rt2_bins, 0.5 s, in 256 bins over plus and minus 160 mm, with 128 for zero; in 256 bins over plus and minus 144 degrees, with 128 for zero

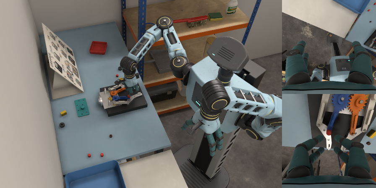R 228 -438 103, -8 2 -100, -26 -97 0, 26, tips 18 -21 131, 19 21 131, -19 21 131, -19 -21 131. L 412 166 532, 0 0 -100, 0 -100 0, 112, tips 19 66 131, 19 -66 131, -19 -66 131, -19 66 131. Base. Camera 927 424 1375, -43 -48 -76, -76 65 2

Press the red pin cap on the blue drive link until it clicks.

0 128 128 121 128 128 128 238 128 136 128 128 120 128 128 121 128 128 135 128 128 128 128 128 128 128 0 128 128 128 128 128 128 128 128 128 128 128 128 128 128 128
